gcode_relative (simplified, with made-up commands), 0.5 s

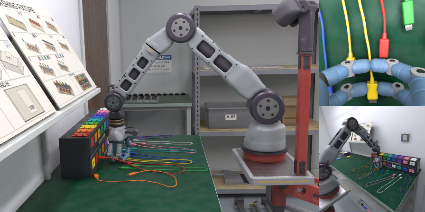R 845 -74 5, -5 -6 -100, 31 95 -7, 0, tips 19 -8 130, 18 5 131, -18 14 130, -18 -13 129. Base. Camera 656 1373 476, 2 -99 -17, -100 -1 -2

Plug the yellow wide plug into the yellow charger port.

G91 G1 X0.9 Y67.8 Z39.1 A0.0 B-8.5 C9.2 S0.0
